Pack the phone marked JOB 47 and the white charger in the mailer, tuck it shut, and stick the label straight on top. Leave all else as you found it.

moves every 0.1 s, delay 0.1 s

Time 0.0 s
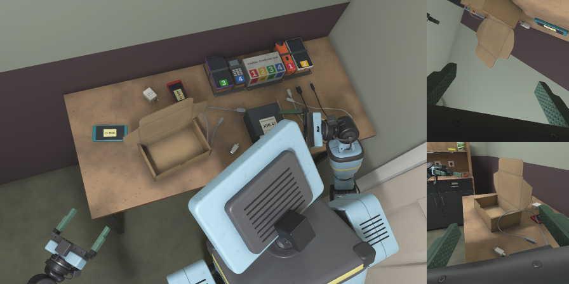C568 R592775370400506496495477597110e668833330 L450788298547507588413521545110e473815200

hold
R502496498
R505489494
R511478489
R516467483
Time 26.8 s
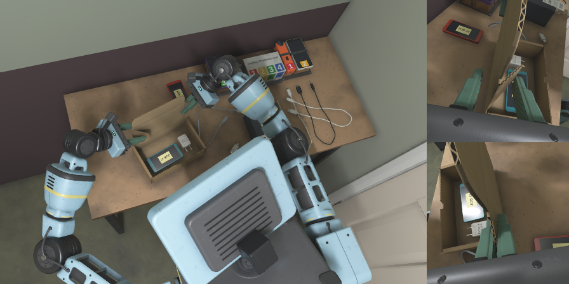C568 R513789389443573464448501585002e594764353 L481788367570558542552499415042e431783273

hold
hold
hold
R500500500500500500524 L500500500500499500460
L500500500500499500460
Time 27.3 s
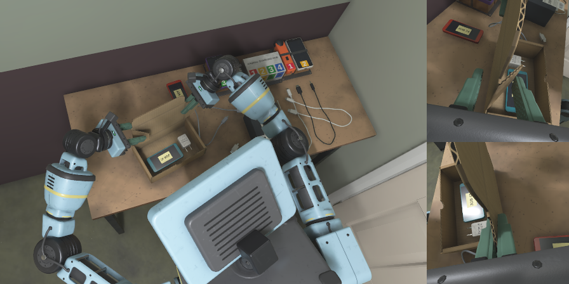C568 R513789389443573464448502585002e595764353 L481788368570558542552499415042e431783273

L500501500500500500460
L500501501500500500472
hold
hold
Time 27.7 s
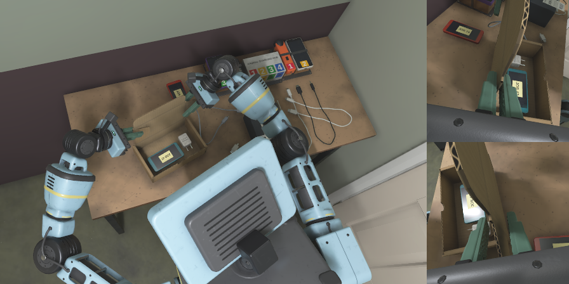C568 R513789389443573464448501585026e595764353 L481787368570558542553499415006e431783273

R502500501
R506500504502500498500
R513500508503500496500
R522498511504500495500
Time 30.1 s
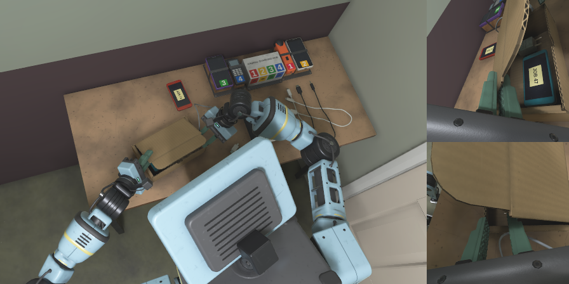C568 R530803367451583472432484571026e626778355 L491796353544534583530582451005e423792244

hold
hold
hold
R503497503500500500474
R506492506
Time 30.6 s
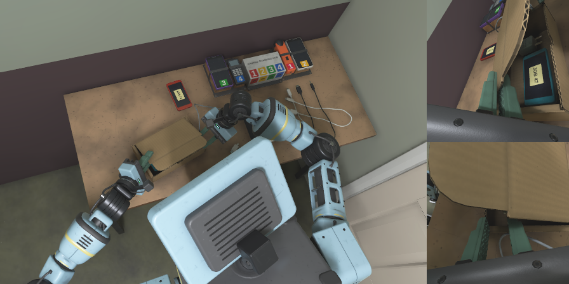C568 R530803367451583473432483571026e626779355 L491797352544533583529583452005e423793244

R509482511500502500500
R508473514500504499500
R500466510500505498500
R488462502499507497500
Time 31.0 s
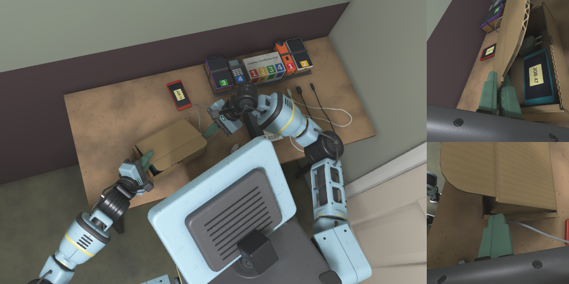C568 R534794372451584475435484574000e628775355 L491797352544533583529583452005e423793244

R476466488498507496500
R468473476498506495500
R464483467498505494500
R464490462497505494500
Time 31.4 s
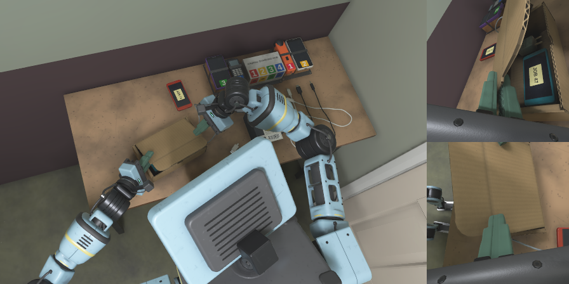C568 R522780365454586477441490580000e617765356 L491797352544533583529583452005e423793244

R469498462497504494500
R477504465498503496500
R488511472500502499500
R498516481503501501500e504506501
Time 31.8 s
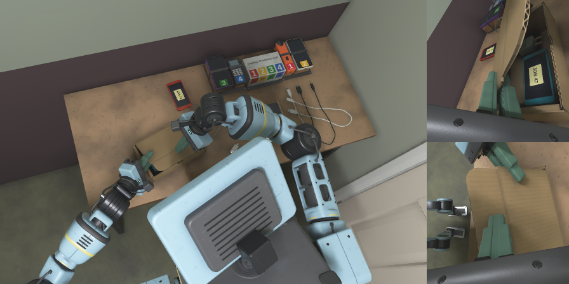C568 R509780350459588476445498584000e604761355 L491797352544533583529583452005e423793244

R504520487505500503500e513509503
R505523489507499505500e519511504
R504526492508499506500e517515503
R503526495509500506500
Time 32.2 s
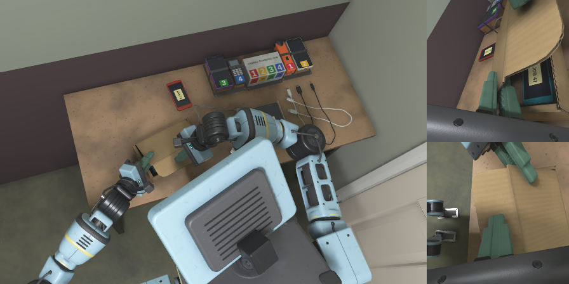C568 R510787345455588483446488583000e608764356 L491798352545533583527583452005e423793243

R500527499509500506500
R497529504508499506500
R495528509508499505500 L498497503501498497500
R493524512507499504500 L500499501503498499500
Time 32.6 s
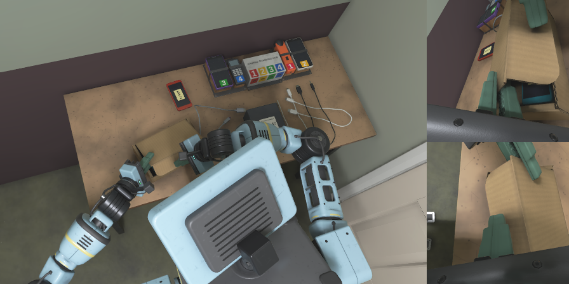C568 R510797345445583498449468580000e614770356 L491798352544534583527583452006e423793243

R495517510505500503500 L502503498506500502500
R498512506 L503507497508501504500
R501509503 L504508496509501504500
R502505501 L504508496508501504500
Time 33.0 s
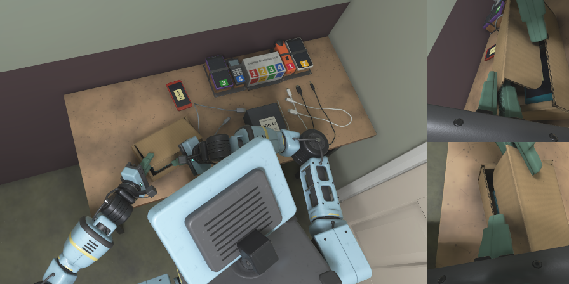C568 R508804348442581503450462577000e615774356 L491800352541527587523589461005e424796242

R505499498500500499500 L504508497506502503500
R507492495499500499500 L503507497504502503500
R506483494498500497500 L502506498502501502500
R505478496496501495500
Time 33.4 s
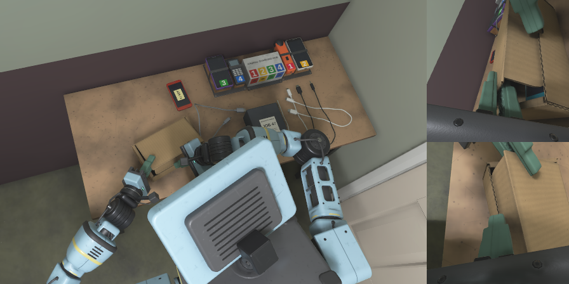C568 R510803346443582502449463578000e616774356 L492801351540521589518594470005e426801239

R500479504494501493500
R496482513493501492500
R493491518494500493500
R491499521495500495500
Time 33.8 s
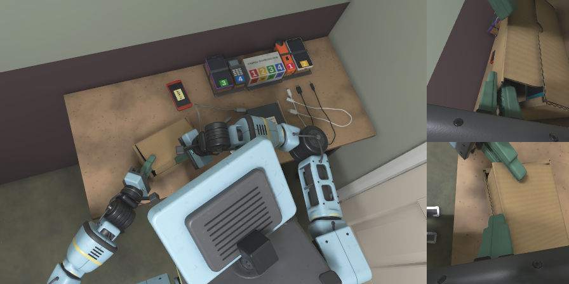C568 R510794349452588494447477582000e612768356 L492802350540521589517594470005e426801239

R492507518497500496500
R494511513499500498500
R496511507 L500502499500501498500
R497511504
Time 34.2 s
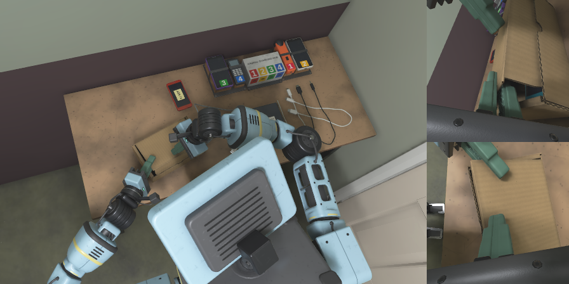C568 R508796355456589490446483582000e606767355 L492802351540521589516594471005e427801239

R498510503
hold
hold
hold
L501498500499500497531
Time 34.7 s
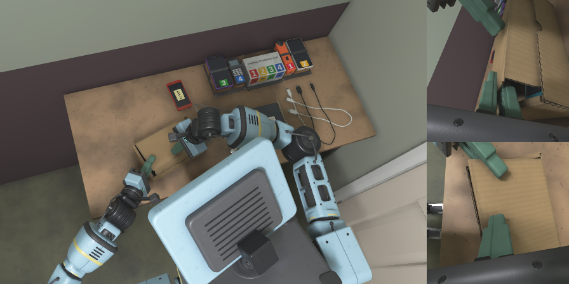C568 R507797355456589489446483582000e606768355 L492802351540521589516594471005e427802238

L502497501
L503495502500499498500
L502495502
L497498498
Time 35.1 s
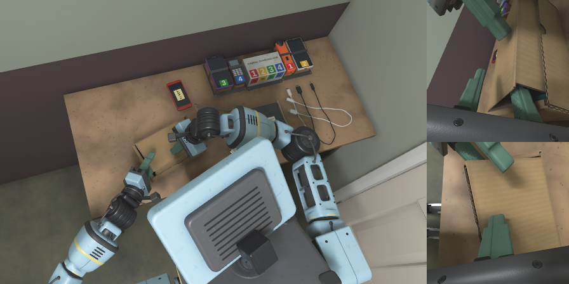C568 R507798356456589490446483582000e606768355 L493801351539520590518594471036e427802239

L489498493500500499500
R500503500 L480499487
L475499483
R501506499 L475499483496499498500
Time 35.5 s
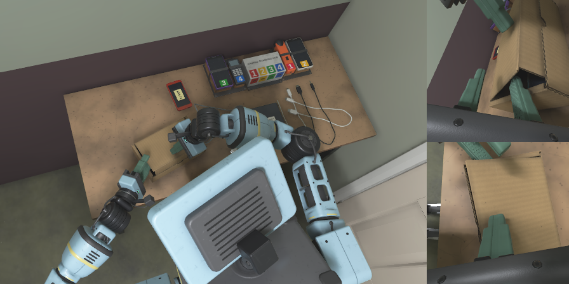C568 R507798356456589490446482582000e606768355 L487800347539520590519594471036e425798234

R502510498 L478498486491497497500
R502514498 L483497493485495495500
R502515497 L487496499479494492500
R502515497 L491495502475493490500
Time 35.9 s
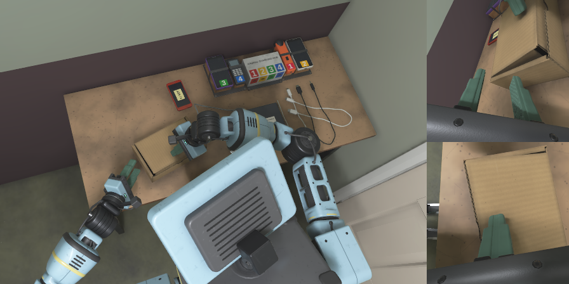C568 R507802355456589490446482582000e606770355 L477799343535534587526586456036e420785227

R502515498 L494494502473493490500
R502513499 L495494501473493490500
R501510499 L495494501473493490500
R501510499 L495494501474493490500
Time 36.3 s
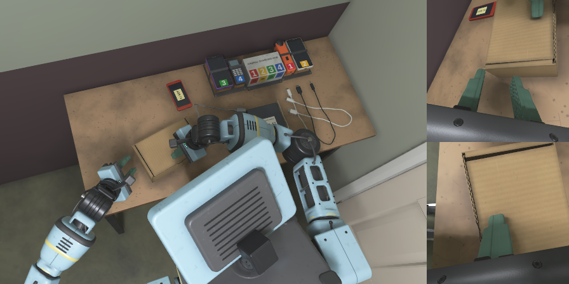C568 R508806355455589491446482582000e608773355 L475796344533562571542558430036e419782237

R501510499499500498500 L496494501476494491500
L497495501482496493500
L498497501489497496500
L499499500494498498500
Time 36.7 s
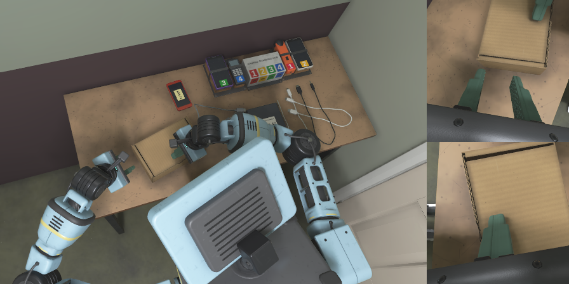C568 R508806355455589490446482582000e608773355 L473794344536578551552528419036e421780251

hold
L499500501
hold
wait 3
L499501502
